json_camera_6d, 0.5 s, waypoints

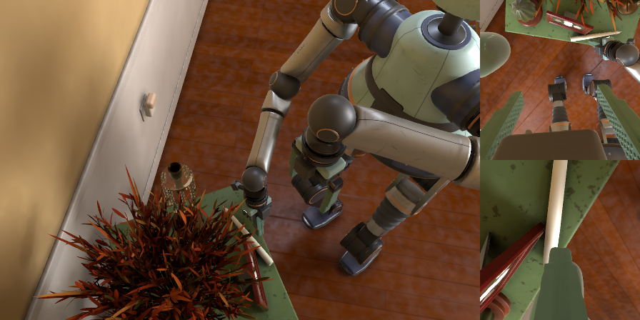R 60 219 1393, 9 73 68, 76 -49 42, 0. L 129 53 846, -1 49 87, -58 -71 40, 80. Camera 1934, 1 -49 -87
{"right": {"position": [0.060, 0.219, 1.393], "rotation": [-0.640, -0.477, 0.602, 0.763, -0.490, 0.422], "gripper": 0.000}, "left": {"position": [0.129, 0.053, 0.846], "rotation": [-0.818, 0.498, -0.290, -0.576, -0.713, 0.401], "gripper": 0.080}}

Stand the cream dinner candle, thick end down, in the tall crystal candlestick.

{"right": {"position": [0.026, 0.208, 1.397], "rotation": [-0.575, -0.449, 0.684, 0.788, -0.531, 0.313], "gripper": 0.040}, "left": {"position": [0.129, 0.053, 0.846], "rotation": [-0.818, 0.498, -0.289, -0.576, -0.713, 0.401], "gripper": 0.080}}
